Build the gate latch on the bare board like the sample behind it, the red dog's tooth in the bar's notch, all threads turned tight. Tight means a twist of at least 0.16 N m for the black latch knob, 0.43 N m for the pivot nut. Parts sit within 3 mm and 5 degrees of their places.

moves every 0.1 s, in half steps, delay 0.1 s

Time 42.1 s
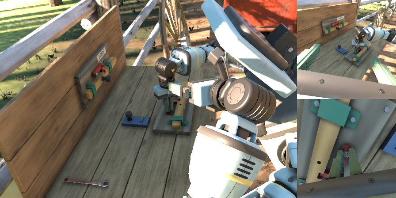C533 R504694525500600501402500481012e569646566 L518595415463528588593512535110e508640328

R499500502500602500500
R499500502502602501500
R499500502502604501500
R499500502500604500500
R499500502500602500500e500498500
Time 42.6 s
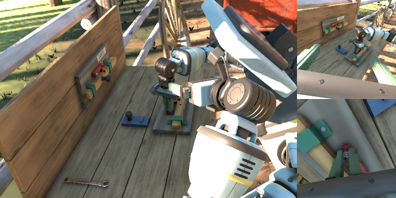C533 R504694525500600500422500563012e569646566 L518595415463528588593512535110e508640328

R499500502502602501500
R499500502502604501500
R499500502500604500500
R499500502500602500500
R499500502502602501500e498498499
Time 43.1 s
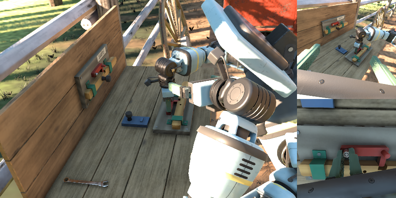C533 R504694525500600500508500600012e569647566 L518595415463528588593512535110e508640328

R499500502502604501500
R499500502500604500500
R499500502500602500500
R499500502500602500500
R499500502500604500500e498500499
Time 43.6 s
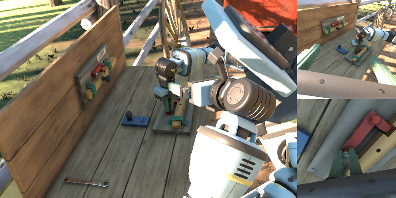C533 R504694525499600500586501550012e569647565 L518595415463528588593512535110e508640328

R499500502500604500500
R499500502500600500500
R499500502500592500500
R499500502501578498500e496494499
R499500502500546500500
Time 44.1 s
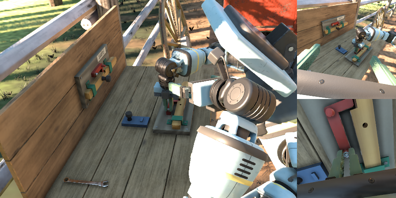C533 R504694525499600500593501462012e570648565 L518595415463528588593512535110e508640328

R499500502500516500500
hold
hold
R499500502500500500510
R499500502500498500500
